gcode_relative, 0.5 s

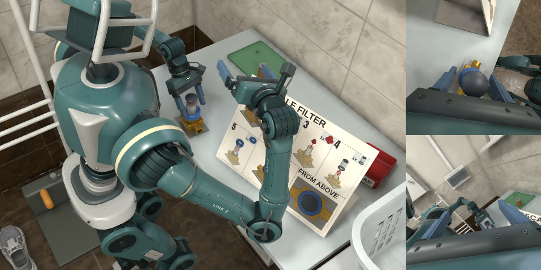R 324 -160 448, 22 97 -12, 91 -24 -33, 110. L 321 90 93, 8 -46 -89, -97 -26 5, 75. Base. Camera -161 -798 1134, 33 56 -76, 87 -50 0

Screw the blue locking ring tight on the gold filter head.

T2 G91 G1 X-2.5 Y7.8 Z-2.0 A19.0 B7.5 C44.5 S74.8
